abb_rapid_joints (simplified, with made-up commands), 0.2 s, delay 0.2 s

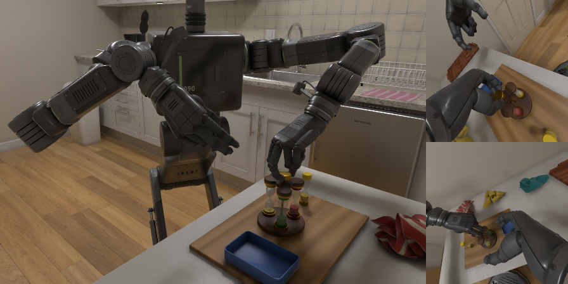R joints 60 44 -42 118 -105 73 -95, 449 -59 254, -19 78 -60, 96 1 -29, 84, tips 15 -3 125, 24 96 125, 6 97 125, -10 40 66, -21 39 59. L joints 107 40 -112 97 124 -45 -41, 470 86 149, -1 0 -100, -14 99 0, 19, tips 16 -31 123, 24 -64 125, 6 -64 125, -10 -42 56, -22 -42 51. Torso joints 278. Base. Camera 1036 -265 463, -89 28 -35, 30 95 0
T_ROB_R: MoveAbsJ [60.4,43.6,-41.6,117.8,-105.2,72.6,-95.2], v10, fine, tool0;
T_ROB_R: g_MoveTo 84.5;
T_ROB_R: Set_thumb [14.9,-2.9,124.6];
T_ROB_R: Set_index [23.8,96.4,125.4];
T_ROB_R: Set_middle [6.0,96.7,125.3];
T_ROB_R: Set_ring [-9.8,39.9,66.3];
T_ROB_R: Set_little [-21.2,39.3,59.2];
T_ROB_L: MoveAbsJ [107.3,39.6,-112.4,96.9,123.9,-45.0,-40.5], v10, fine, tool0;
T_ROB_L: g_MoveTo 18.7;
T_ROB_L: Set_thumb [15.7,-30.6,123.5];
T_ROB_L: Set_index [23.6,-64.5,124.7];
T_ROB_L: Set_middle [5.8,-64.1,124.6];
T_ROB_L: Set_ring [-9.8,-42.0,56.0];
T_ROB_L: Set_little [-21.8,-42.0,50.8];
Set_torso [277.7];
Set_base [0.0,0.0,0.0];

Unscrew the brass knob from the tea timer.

T_ROB_R: MoveAbsJ [60.7,43.5,-41.5,117.8,-105.1,72.8,-95.2], v10, fine, tool0;
T_ROB_R: g_MoveTo 84.2;
T_ROB_R: Set_thumb [15.1,-2.4,124.5];
T_ROB_R: Set_index [23.5,96.3,125.4];
T_ROB_R: Set_middle [6.0,96.5,125.3];
T_ROB_R: Set_ring [-10.6,40.0,66.0];
T_ROB_R: Set_little [-20.8,39.3,59.4];
T_ROB_L: MoveAbsJ [124.5,34.5,-134.4,108.9,101.8,-23.2,10.8], v500, fine, tool0;
T_ROB_L: g_MoveTo 3.8;
T_ROB_L: Set_thumb [16.9,-53.4,115.6];
T_ROB_L: Set_index [21.5,-53.2,120.9];
T_ROB_L: Set_middle [5.5,-53.3,120.7];
T_ROB_L: Set_ring [-10.1,-43.2,55.6];
T_ROB_L: Set_little [-21.4,-42.0,50.7];
Set_torso [276.5];
Set_base [0.1,-0.1,0.0];
